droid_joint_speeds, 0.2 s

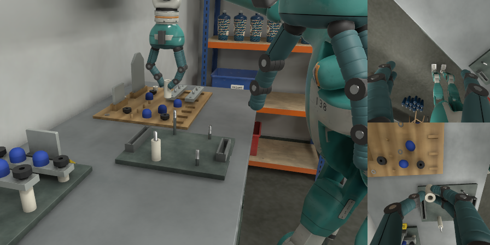R joints 112 85 -91 112 105 -82 -91, 443 -293 988, 0 -1 -100, -76 65 0, 9, tips 0 -14 145, 12 12 146, -12 14 146. L joints 134 69 -107 92 -61 84 -47, 508 232 1077, 0 0 -100, 0 -100 0, 126, tips 0 75 145, 12 -74 147, -12 -74 147. Torso joints 450. Base. Camera 736 435 1180, -40 -84 -36, -91 42 2

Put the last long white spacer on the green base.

[0.12, -0.46, 0.00, -0.01, 0.02, 0.05, 0.45, 1.00, 0.000, 0.000, 0.000, 0.000, 0.000, 0.000, 0.000, 0.000, 0.000, 0.02, 0.00, 0.01, 0.00, 0.00, 0.01, 0.01, 0.00, 0.000, 0.000, 0.000, 0.000, 0.000, 0.000, 0.000, 0.000, 0.000, -0.004, 0.000, 0.000, 0.00]
